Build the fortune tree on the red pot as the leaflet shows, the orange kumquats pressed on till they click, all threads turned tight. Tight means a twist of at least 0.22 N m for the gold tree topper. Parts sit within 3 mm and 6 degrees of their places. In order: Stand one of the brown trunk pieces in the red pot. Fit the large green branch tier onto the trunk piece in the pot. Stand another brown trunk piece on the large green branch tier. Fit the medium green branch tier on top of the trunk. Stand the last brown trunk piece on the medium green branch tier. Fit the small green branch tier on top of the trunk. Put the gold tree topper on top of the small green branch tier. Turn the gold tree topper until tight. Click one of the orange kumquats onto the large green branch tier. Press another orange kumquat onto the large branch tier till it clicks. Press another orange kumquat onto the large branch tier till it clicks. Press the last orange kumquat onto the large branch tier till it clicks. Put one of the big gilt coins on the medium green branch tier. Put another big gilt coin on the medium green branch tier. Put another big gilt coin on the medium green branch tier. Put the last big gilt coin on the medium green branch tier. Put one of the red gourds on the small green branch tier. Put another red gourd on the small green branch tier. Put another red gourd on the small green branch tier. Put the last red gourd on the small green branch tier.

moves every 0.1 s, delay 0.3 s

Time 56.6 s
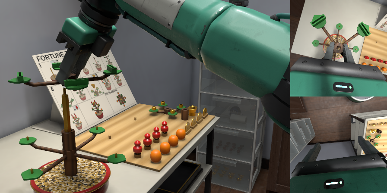C516 R601525588500600500458500409110e688495611 L464536402450584521539500592027e549519324

L500508500
L501511500
L502511500
L502509500
L501507500
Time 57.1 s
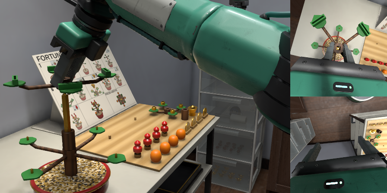C516 R601525588500600500458500409110e688496611 L461538403450584521539500592027e547519325

L501506500
hold
hold
hold
L501511500
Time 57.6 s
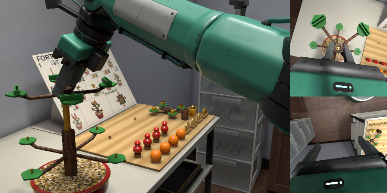C516 R601525588500600500458500409110e688496611 L461543403450584521539500592027e548519325

L501524500
L501535500
L501537500
L501529500
L501516500
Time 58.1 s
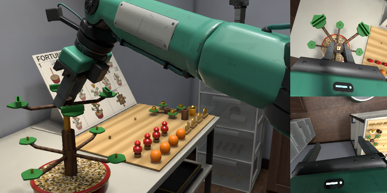C516 R601525588500600500458500409110e688496611 L461550403450584521539500592027e549520324

L501505500
hold
L501500500
hold
L501500500500500500517
